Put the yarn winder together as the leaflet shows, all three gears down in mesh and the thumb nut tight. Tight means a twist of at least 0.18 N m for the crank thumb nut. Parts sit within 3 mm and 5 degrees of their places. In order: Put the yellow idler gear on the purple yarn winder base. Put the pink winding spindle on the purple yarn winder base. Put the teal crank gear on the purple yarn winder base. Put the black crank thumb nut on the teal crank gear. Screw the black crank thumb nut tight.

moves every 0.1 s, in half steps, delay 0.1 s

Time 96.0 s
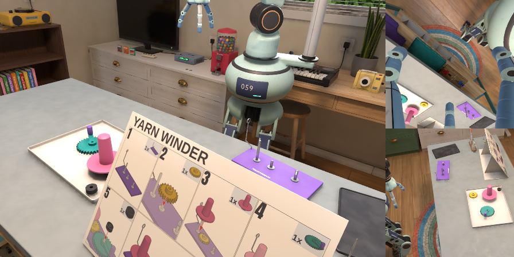C528 R503547570501600500591500459142t500418647i571541647m429541647e579443577

hold
B504499504
B515496516
B530493531
B544490545
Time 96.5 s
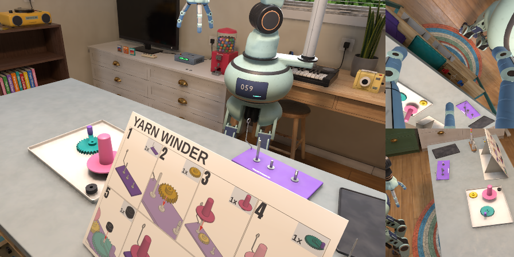C528 R502547565500600500592500462142t500418647i571541647m429541647e578443575

B552488553
B556488557
B555489557
B549490551
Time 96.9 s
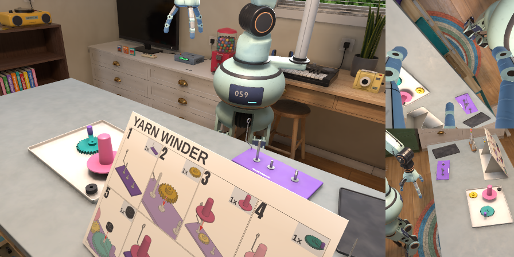C528 R491547533501600500597500477142t500418647i571541647m429541647e566443557

B538491540
B525494527
B511497513
hold
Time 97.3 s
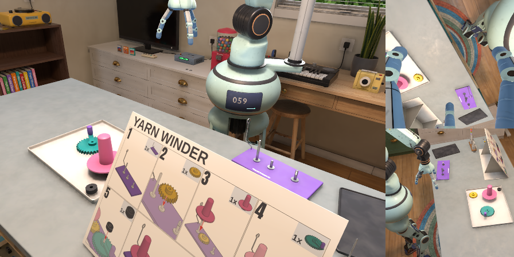C528 R488547510501600501599499488142t500418647i571541647m429541647e558443541

hold
hold
hold
hold
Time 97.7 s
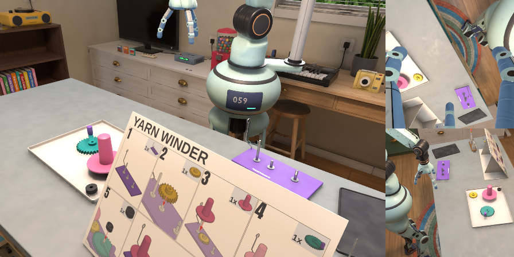C528 R489547512500600500599500488142t500418647i571541647m429541647e559443541

hold
hold
hold
hold
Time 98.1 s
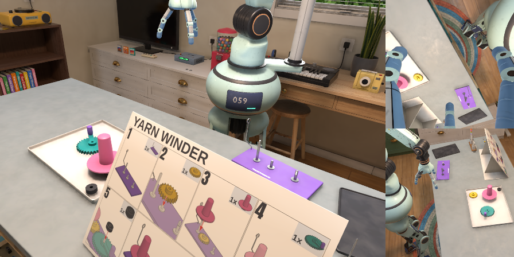C528 R489547511500600500599500488142t500418647i571541647m429541647e558443541

hold
hold
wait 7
R497502488500502500500t500504500i496498500m504498500
R493502475500504500500t500512500i490494500m510494500
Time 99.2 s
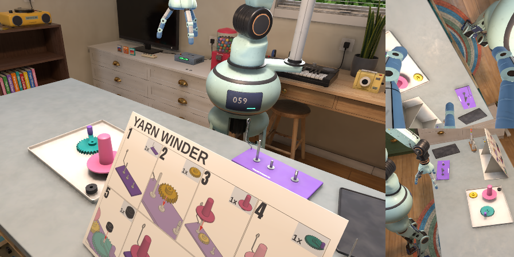C528 R489547511500600500599500488142t500418647i571541647m429541647e558443541

R487502462500506500500i490494500m510494500
R482504451500508500500t500510499i491495499m509495499
R478508438500512500500t500507500i491495500m509495500
R477510427498514501500t500506500i490495500m510495500
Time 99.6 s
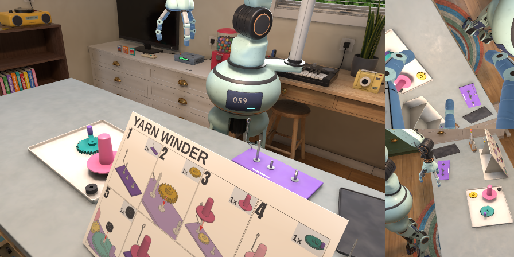C528 R486548503500600501599500484123t500430647i560534647m440534647e553444538

R475512420498518501500t500505500i490494500m510494500
R473514418498520501500t500506500i490494500m510494500
R473518418498520501500t500507500i490494500m510494500
R473522418498522501500t500508500i490494500m510494500
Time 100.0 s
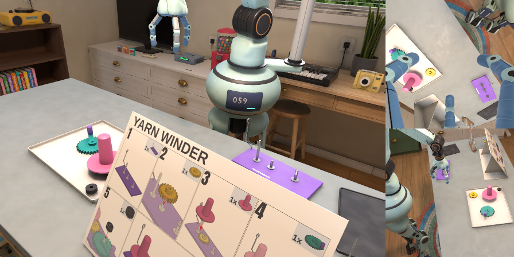C528 R480550486500600501596500471100t500438647i549528647m451528647e542446530

R473528418498524501500t500508500i490494496m510494496
R473532420498524501500t500509500i490494492m510494492
R474538422498524501500t500509500i490494489m510494489
R475544426498524501500t500509499i489494489m511494489
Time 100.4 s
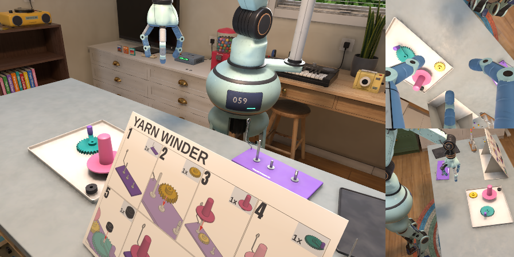C528 R474556469500600501589500455074t500448647i536521643m464521643e531451518

R476550432498524501500t500512493i491495493m509495493
R477556436498524501500t500512489i497498496m503498496
R481562441498522501500t500512488i498499499m502499499
R483566447498522501500t500510493i499499499m501499499
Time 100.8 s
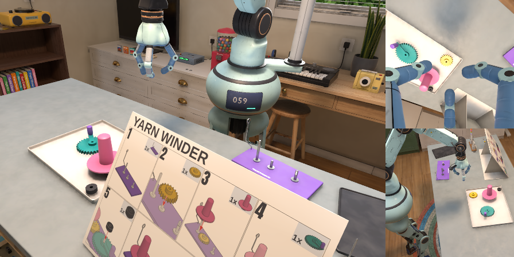C528 R469567453501600501579500439048t500462641i525515633m475515633e522461505

R484574452498524501500t500506501i492496497m508496497
R487578460498522501500t500495505i499500500m501500500
R489582468498520501500t500498500
R490584474499520502500t500501495
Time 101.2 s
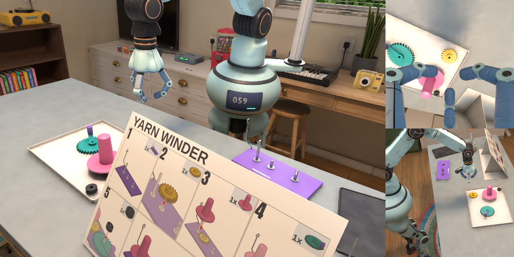C528 R465583443501600501568500427037t500470637i521512631m479512631e514472495

R493582481499518502500t500505495
R497578488498516501500t500500498i499499500m501499500
R498568492498512501500t500507496i491494495m509494495
R499556496498510501500t500502499i501500500m499500500
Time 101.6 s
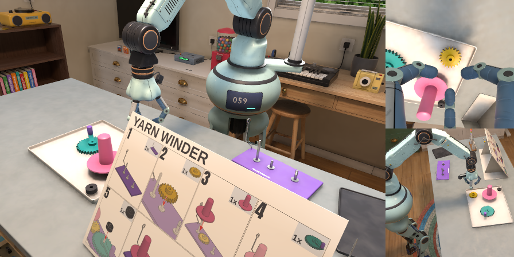C528 R464601438500600501557500418040t500471633i524514632m476514632e509483487

R499544498498508501500t500502500i502501501m498501501
R500532500
R500516500t500499501
hold
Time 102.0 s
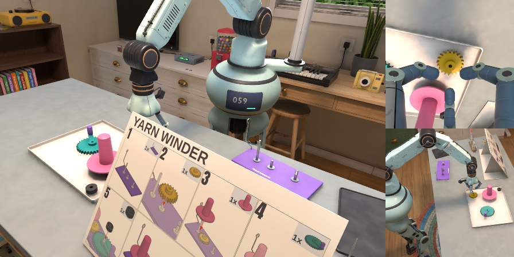C528 R463611437500600500552500415038t500473632i523513632m477513632e506489484

hold
hold
R498510501
R499522498
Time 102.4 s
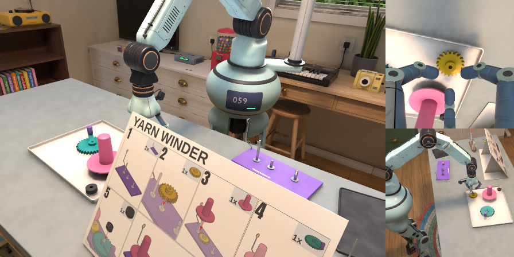C528 R463612437500600500552500415039t500472633i524514633m476514633e506489484

R499534496
R499540496
R499540498
R500534500
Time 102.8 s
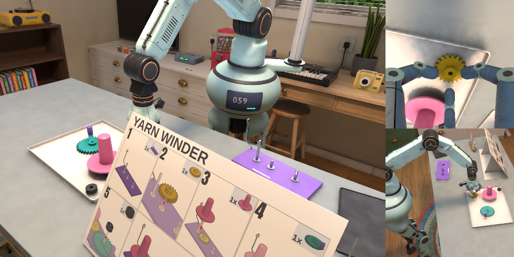C528 R463619437500600500552500415039t500472633i524514633m476514633e504494482

R502526499
R502518499
R500508500
hold
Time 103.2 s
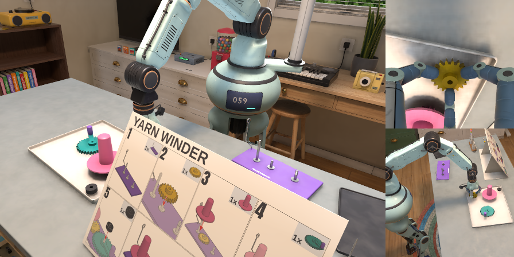C528 R463624436500600500552500415039t500472633i524514633m476514633e503498480

R500500500
hold
Rt500506500i496498500m504498500
R500502500
Ri496498500m504498500
Rt500503500i496498500m504498500
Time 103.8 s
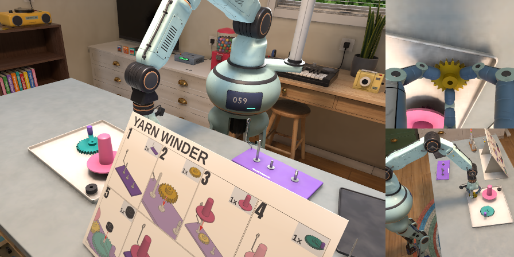C528 R463625436500600500552500415033t500477633i521512632m479512633e503498480

Rt500502500i496498500m504498500
Rt500502500i496498500m504497500
Rt500503500i496498500m504497500
R500502500t500503500i496498500m499500500
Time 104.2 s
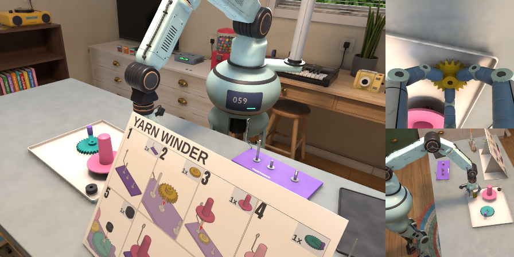C528 R463625436500600500552500415024t500480632i517510632m483510633e503498480

Rt500504500i501500500
Rt500500499i498499499m502499499
Rt500502498i495497497m508496496
Rt500504496i490494494m511494494
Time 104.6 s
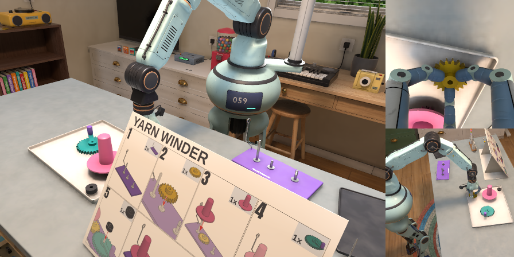C528 R463625437500600500552500415021t500482632i516509632m483510632e503498480

Rt500506496i490494493m511494493
Rm510495494
Rt500506497
R500498500
R500484500
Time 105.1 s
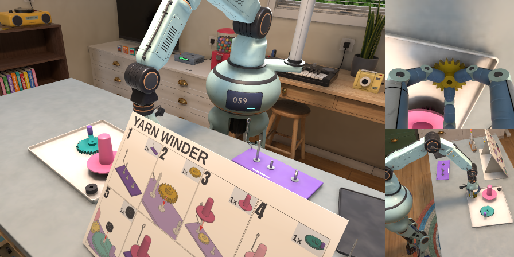C528 R463625436500600500552500415019t500482631i515508631m485508632e503499480

R502466499500502500500
R512448499500504500500
R530434496500506500500
R555432490500508500500
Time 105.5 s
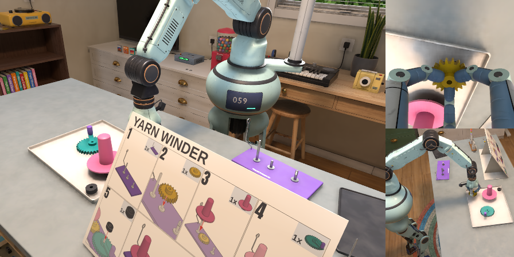C528 R464618436500600500551500414019t500482631i515508631m485508632e505493482

R579436486502510499500
R591446484502510499500
R599456484500512500500
R602466485499512498500
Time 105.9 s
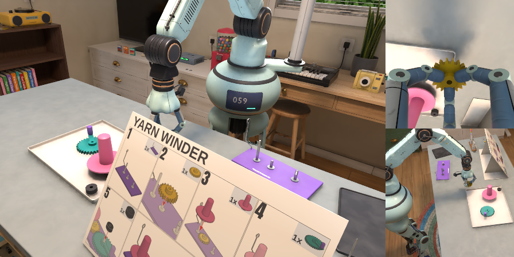C528 R480604434499600500545500411019t500482631i515508631m485508632e517480484

R605472482501512498500
R605476482501514498500
R605482482499514498500
R607486482499514498500i491494494
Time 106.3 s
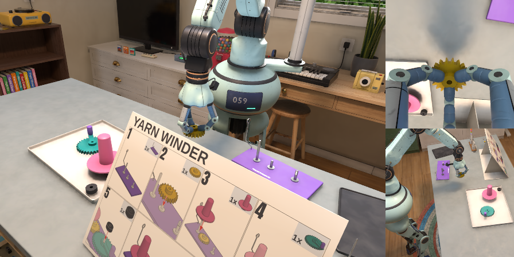C528 R503598430499600500536500407019t500482631i515508631m485508632e530473484

R609490481501514498500
R612494483501514498500
R610498483500512500500
R608504484500512500500
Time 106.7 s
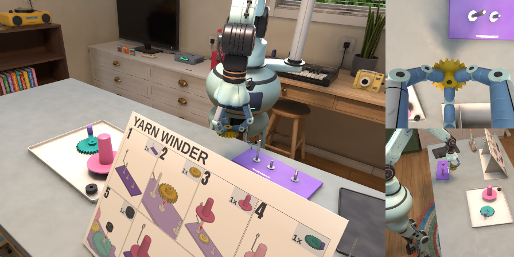C528 R527595426500600500526500403019t500482632i515508631m485508632e542469483

R603510483499510498500
R593516484499508498500
R577522486499506498500
R550528492499504498500
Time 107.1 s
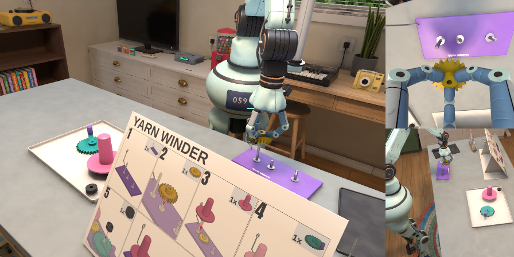C528 R550597422499600500518500402019t500482632i515508631m485508632e553471481

R528528496499504498500
R512518499
hold
hold
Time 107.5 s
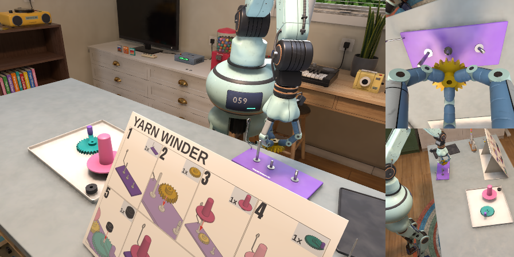C528 R557603421499600500515500401019t500482632i515508631m485508632e556474477

hold
R504506507
R508514514
R510526514
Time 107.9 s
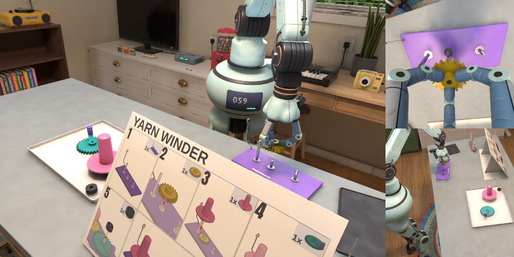C528 R558604422500600500515500401019t500482632i515508631m485508632e557474477

R507538510
R504542507i491493494
R502540506
R501528502
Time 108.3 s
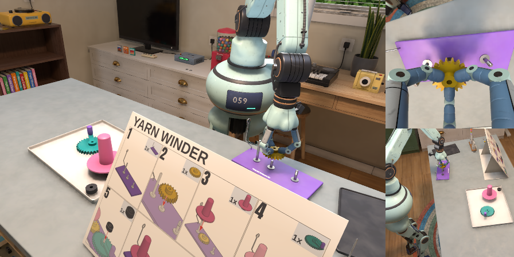C528 R559612424500600500515500401019t500482632i515508632m485508632e558477474

R500520500
R500510500
hold
hold
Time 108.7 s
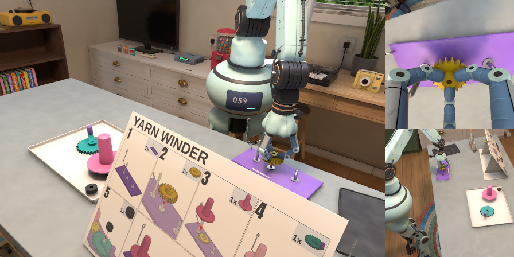C528 R559615424500600500515500401019t500482632i515507632m485508632e558480472

hold
R500502500
R502506499t500507496m508495495
R502510499
R500510500
R500510500
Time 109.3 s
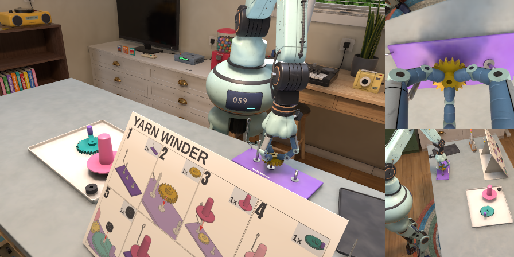C528 R560617424500600500515500401019t500482632i515507632m485508632e558481471

R500512500
R500512500
R500510500
R500510500
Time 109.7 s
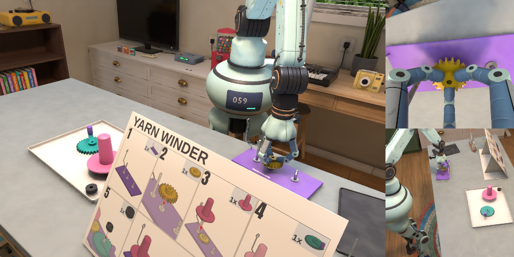C528 R560619424500600500515500401019t500482632i515507632m485508632e558483470

R500510500
R500510500
R500510500
R500508500
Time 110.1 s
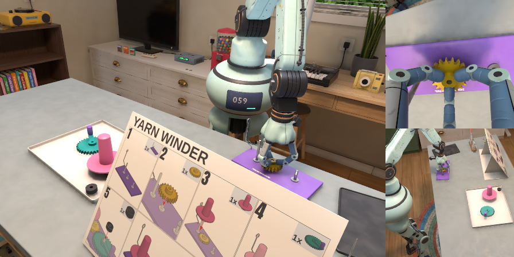C528 R560621424500600500515500401019t500482632i515507632m485508632e558484469

hold
R500502500
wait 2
R500500500t500503498i495497497m504497498
R500498500t500500499i499500500m501500500
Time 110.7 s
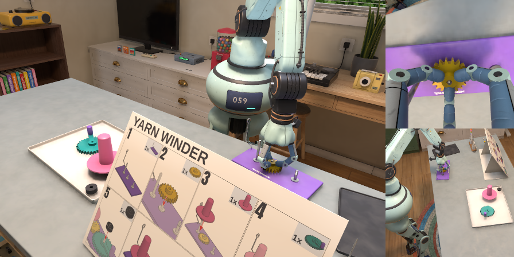C528 R560622424500600500515500401019t500482632i515507632m485508632e558485469

Rt500498500i502501500m498501500
R500494500t500496500i504502500m497502500
R500480500t500490500i510506499m491506499
R498462501t500486501i512508500m488508500
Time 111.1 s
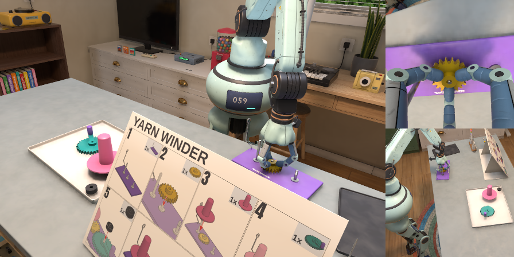C528 R560622424500600500515500401023t500480632i517509632m483509632e558485469

R490440501500502500500t500490501i509506501m491506501
R477424500500506500500
R451420497500508500500
R426426496502510499500
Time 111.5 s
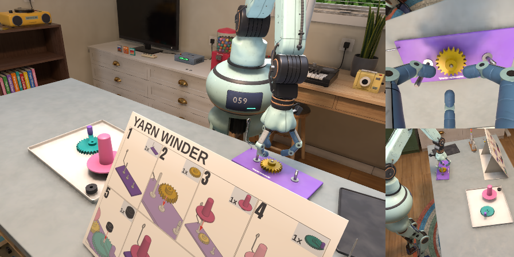C528 R557609424500600499513499401048t500467633i527515632m473515633e556476475

R407434495502512499500
R395444495500514500500
R390454494501514502500
R388462493501516502500
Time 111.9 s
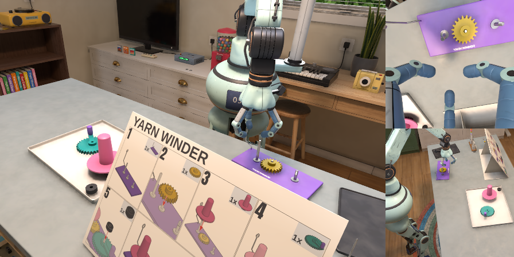C528 R538595424501600499504499400048t500467633i528516633m472516633e547469483

R388468493501516502500
R386472493500516500500
R384478494500516500500
R384482496501516502500
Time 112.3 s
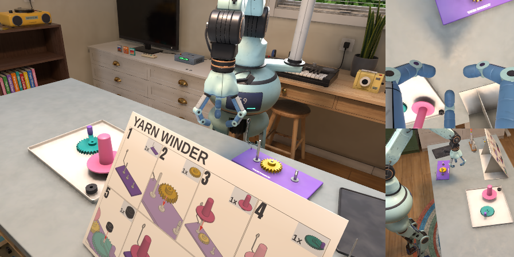C528 R513587422501600500492500400048t500467633i528516633m472516633e536469485

R384484494501518502500
R382486494501518502500
R384490494501516502500
R381492492501516502500
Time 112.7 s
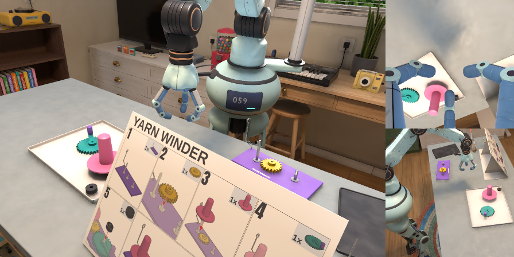C528 R487583421501600500479500402048t500467633i528516633m472516633e524475485

R379496493500514500500
R378502495498514501500
R384508496499514502500
R388512494499512502500
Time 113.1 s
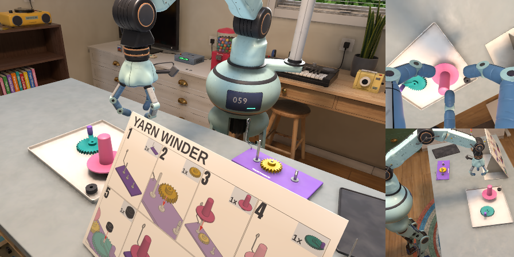C528 R461582420501600500468501405048t500467633i528516633m472516633e510487483

R407522493499508502500
R428530496501506502500
R460532497501504502500
R485532498
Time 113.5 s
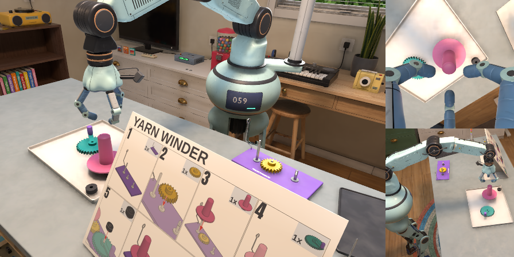C528 R440586419501600500462501408048t500467633i528516633m472516633e498506481

R498522499498502501500
hold
hold
hold
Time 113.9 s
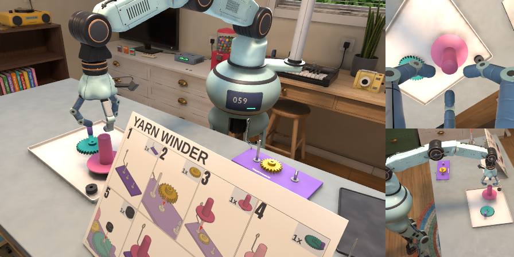C528 R438591419501600500460500408048t500467633i528516633m472516633e496510480

R502512501
R502526501
R502540501
R500550500
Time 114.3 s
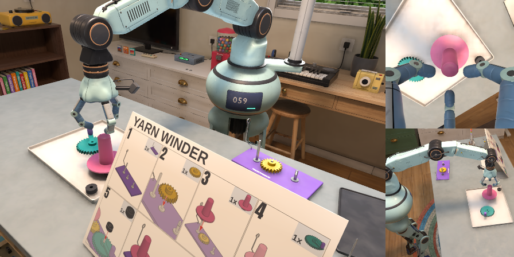C528 R438594419500600500460500408048t500467633i528516633m472516633e496510480

R500558500
R500560500
R500554500
R500544500
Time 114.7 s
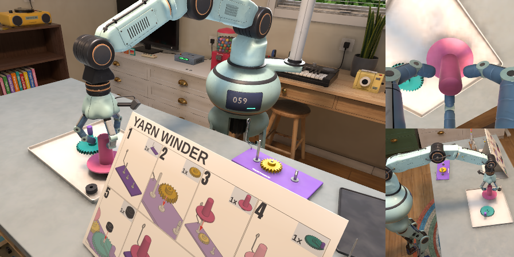C528 R438606419501600500460500408048t500467633i528516633m472516633e495517479

R500532500
R500522500
R500510500
hold
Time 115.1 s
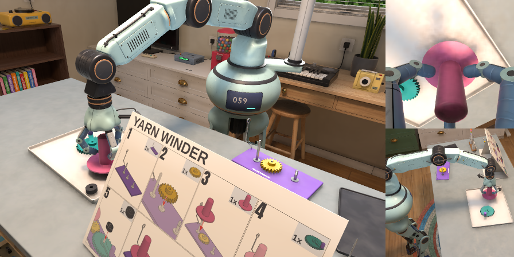C528 R438613419501600500460500408048t500467633i528516633m472516633e494521478

R500500500
hold
Rt500505500i495498500m504498500
hold
Rm505497500
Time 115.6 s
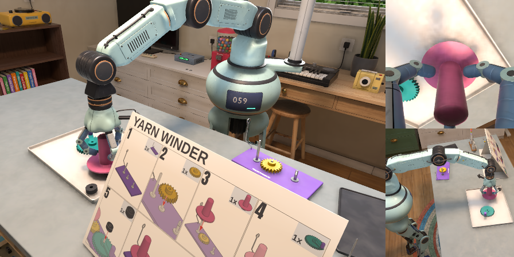C528 R438614419500600500460500408047t500468633i527515633m473515633e494521478

Rt500504500i496497500m505497500
Rt500506500i496497500m505497500
Ri498499500m500500499
Rt500499499m502500499
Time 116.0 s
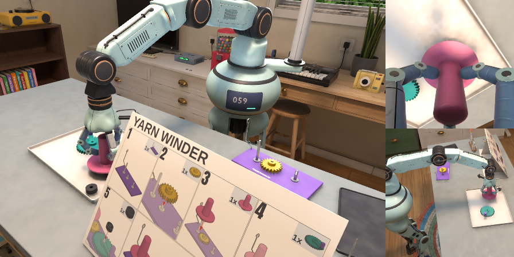C528 R438614419500600500460500408036t500474633i523513633m478512633e494521478

Rt500501498i495497497m506497497
Rt500504496i491494494m511494494
Rt500507497i490494494m511494494
hold
Ri490496495
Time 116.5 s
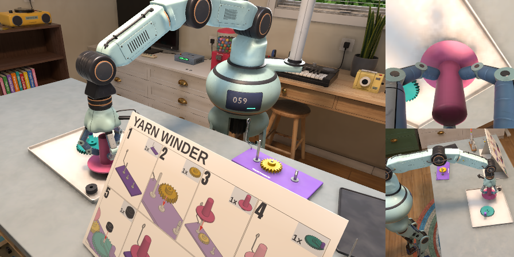C528 R438614419500600500460500408033t500475632i522511632m479511632e494521478

hold
Rt500506497i490495495
Rm510495495
R500496500i489495494m511494494
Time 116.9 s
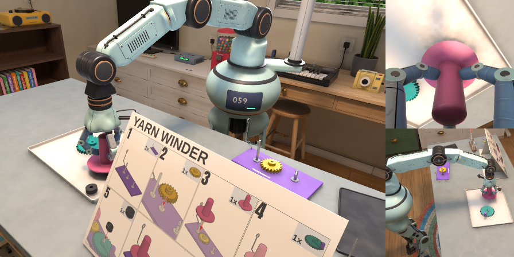C528 R438614419500600500460500408033t500475632i521512632m479512632e494521478

R500482500t500507496
R504462501i489494494
R518442503500498500500
R537430504500496500500
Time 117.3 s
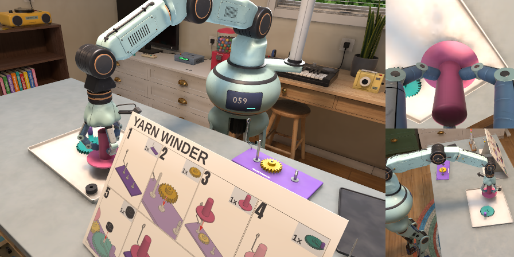C528 R439608419500600500460500408033t500476632i521512632m479511632e495518479

R565430509500496500500
R589436512502496499500
R602446515502494499500
R606456515502492499500
